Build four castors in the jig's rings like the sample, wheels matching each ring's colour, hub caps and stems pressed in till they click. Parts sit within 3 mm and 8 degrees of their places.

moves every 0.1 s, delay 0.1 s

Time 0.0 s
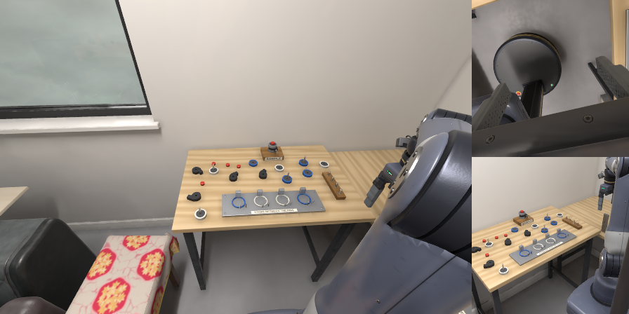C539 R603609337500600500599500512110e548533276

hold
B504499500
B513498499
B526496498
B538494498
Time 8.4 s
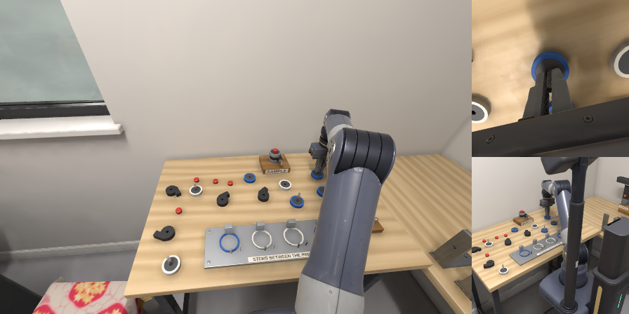C539 R583635400500600500599500511007e556557323

R494468477
R492475466
R490486456
R488494451
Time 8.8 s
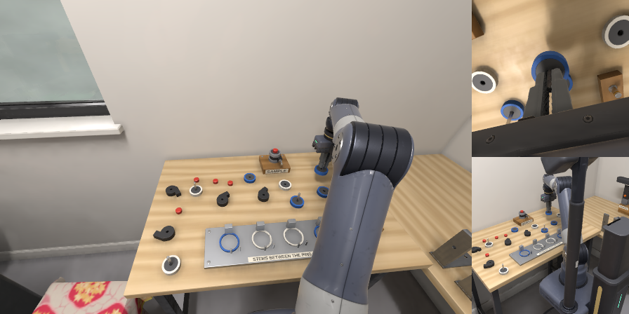C539 R581623391500600500599500511007e553549313

R487498449
R487498448
R487499448
R487499449
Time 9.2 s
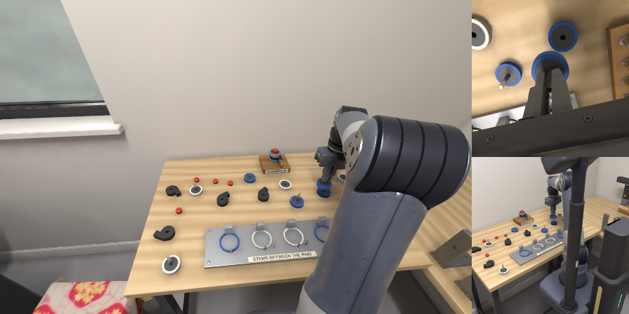C539 R576622369500600501599500511007e548537294

R487499449
R487499450
R488500453
R490502459
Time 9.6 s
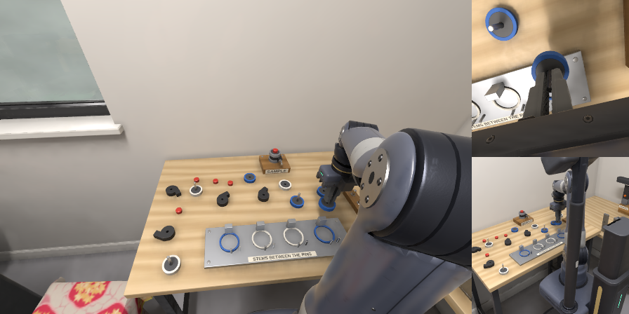C539 R571622347500600501599500511007e541532275

R493504470
R495505480
R498503491
hold
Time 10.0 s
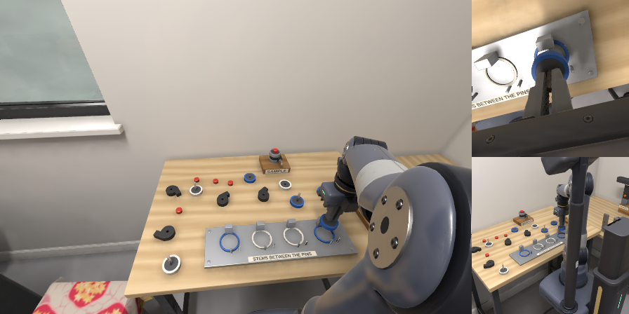C539 R568623333500600500599500511007e536531263

hold
hold
hold
R502506500
R503513501
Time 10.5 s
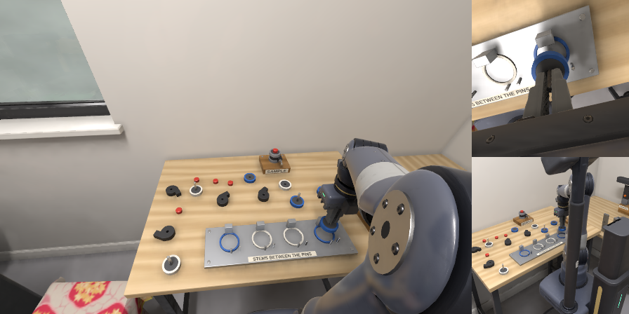C539 R567624333500600500599500511007e536531263

R502519500
R500521500
R500519501
R500516501
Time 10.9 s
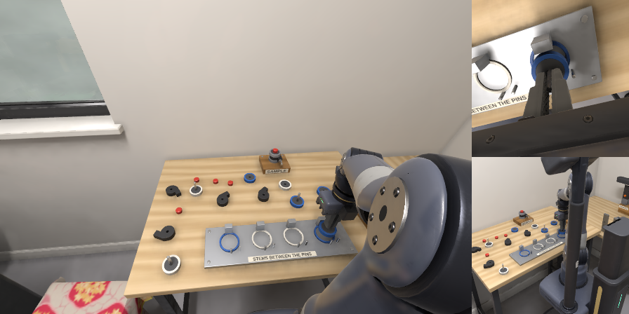C539 R568631333500600500599500511007e538531267

R500511500
R500507499500499500515
R500504500
hold
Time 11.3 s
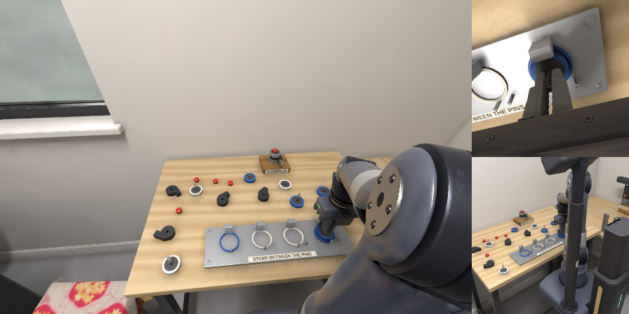C539 R568637333500600500599500511012e539531270

hold
hold
hold
R500491500
R500482501500500501506
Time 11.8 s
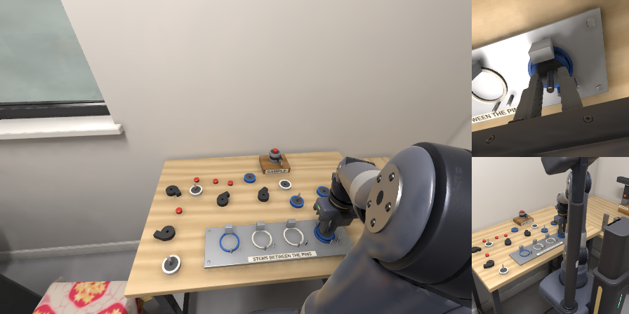C539 R568637333500600500599500511022e539531270

R498475505
R495473512
R489480526
R484491538500501500500
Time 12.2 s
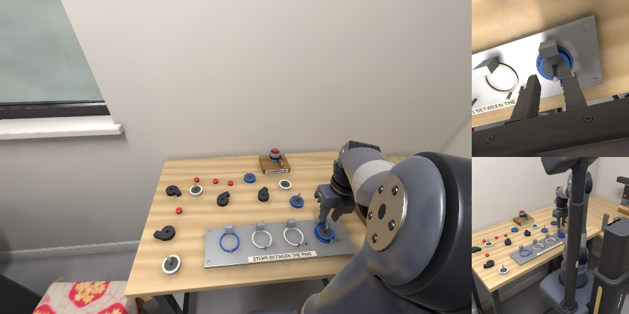C539 R566626337499600500599500511028e538531267

R482500544
R481503546
R482506543
R484508536
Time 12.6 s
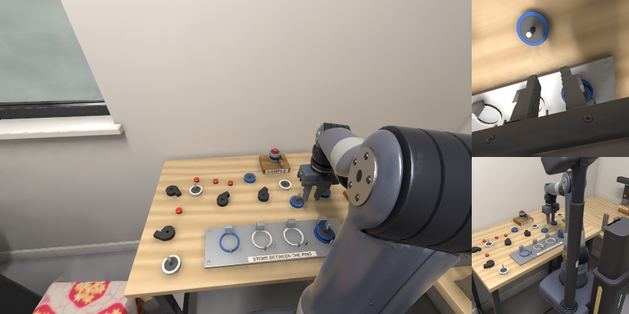C539 R558626356500600500599500511028e540533280

R489510525
R494510515
R498506507
hold
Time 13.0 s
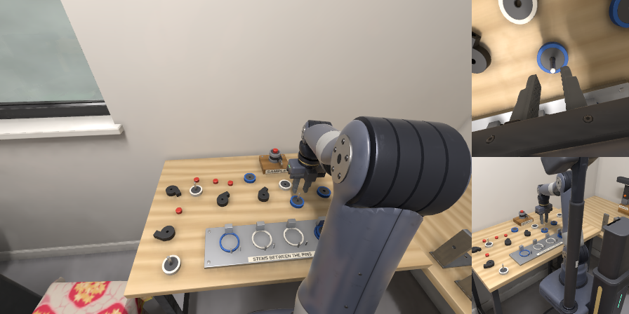C539 R553630366500600500599501511028e541535291

R500500499
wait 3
R501499499
hold
hold
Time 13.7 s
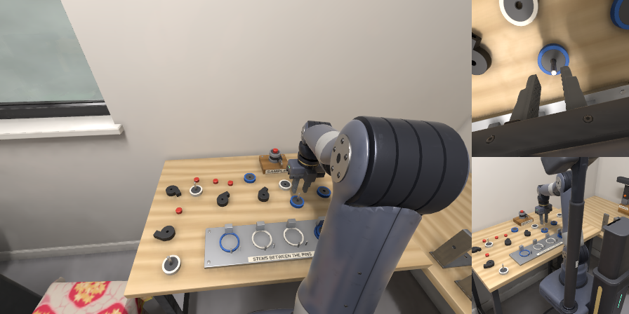C539 R553630366499600500599501511028e541536291

hold
R502504499
R504510499
R503515499
R501518499
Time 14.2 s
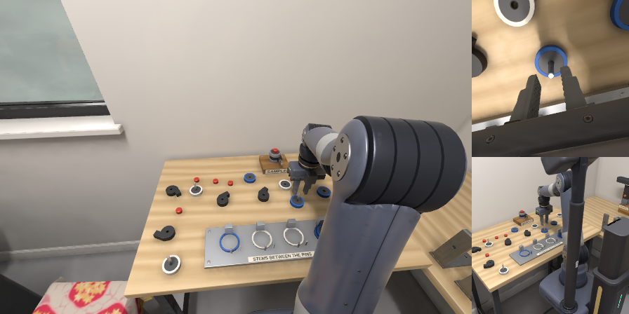C539 R554633366499600500599501511028e541536292

R501516499
R501511499
R500506500
hold
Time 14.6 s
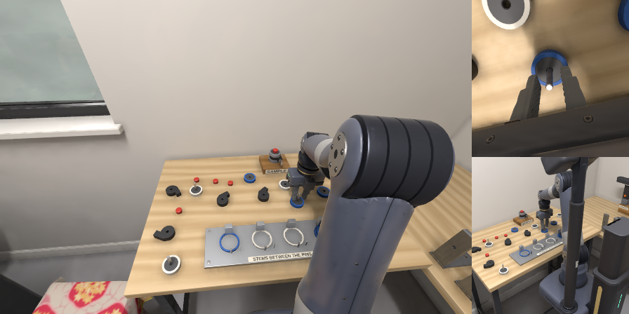C539 R555639366499600500599501511028e542537295

hold
R500499499500500499472
hold
hold
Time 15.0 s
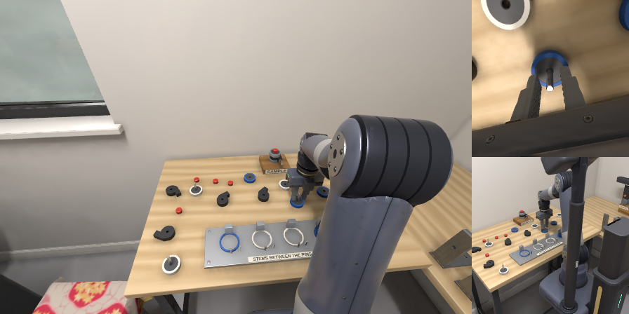C539 R554639366500600500599500511022e542537295

R501500500
hold
hold
R500498500
R500490500
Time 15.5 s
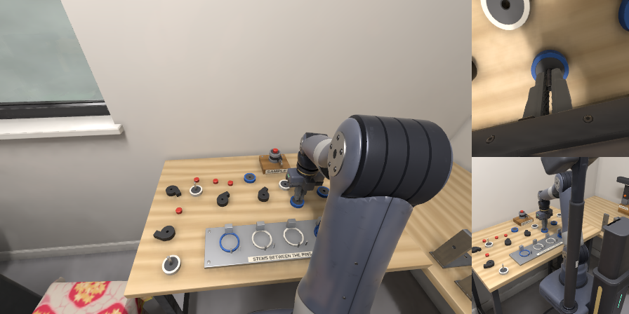C539 R555639366500600500599500511007e542537295

R499481499
R495471496
R490466493
R479469486
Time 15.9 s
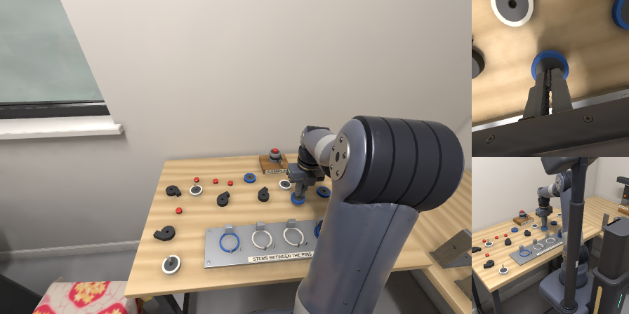C539 R554632365500600500599500511007e541536291

R469476479
R460486474
R456495471
R454499470
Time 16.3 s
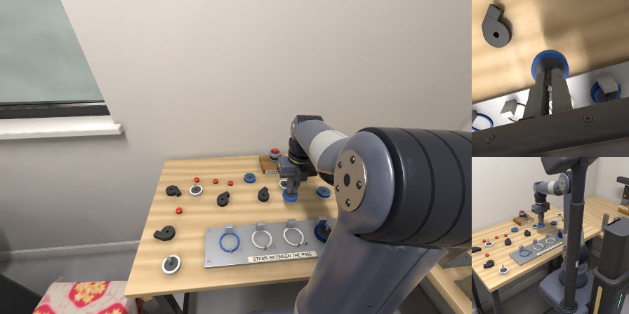C539 R541621357501600500599499511007e537532279

R454499470
R454500470
R455500470
R454500470
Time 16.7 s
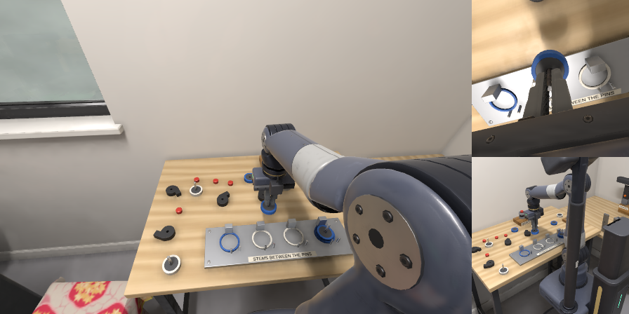C539 R522621344501600500599499511007e535531267

R454500471
R457501473
R463503476
R472505482
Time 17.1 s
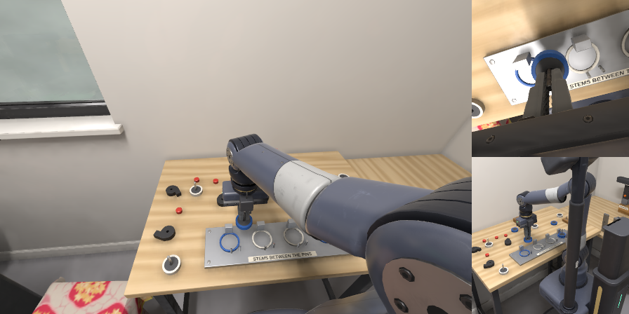C539 R502621331501600500599499511007e536531261

R482506489
R491504495
hold
hold
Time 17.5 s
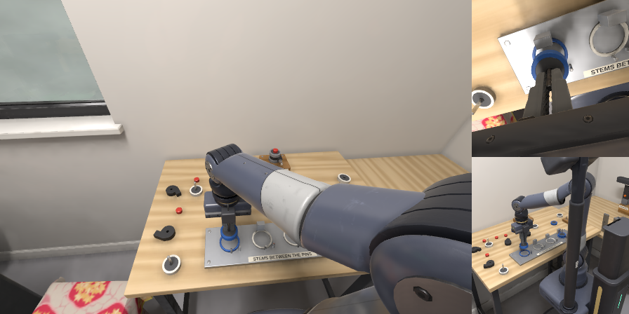C539 R494624325500600500599500511007e536531261

hold
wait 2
R501500501
hold
hold
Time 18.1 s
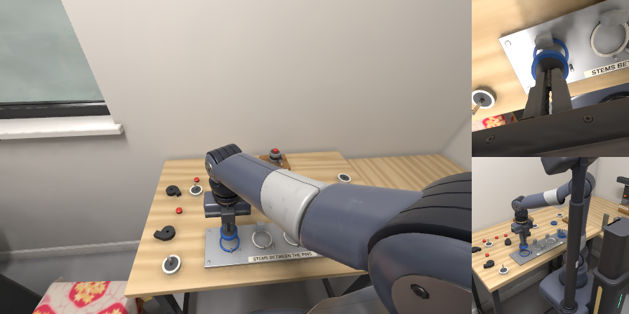C539 R494624325500600500599500511007e536531261

hold
R501506498
R501513497
R501518498
R501520500
